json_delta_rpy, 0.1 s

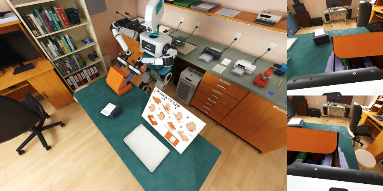R 563 -101 112, 85 -4 -53, -6 -100 -3, 17. L 567 107 113, 85 0 -53, 2 -100 3, 2. Base. Camera 1013 851 920, -43 -47 -77, -72 69 -2

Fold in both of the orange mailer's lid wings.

{"right": {"position": {"x": -9.1, "y": -0.2, "z": 0.1}, "rotation": {"roll": 0.7, "pitch": 0.7, "yaw": 0.0}}, "left": {"grip": 0.00}}
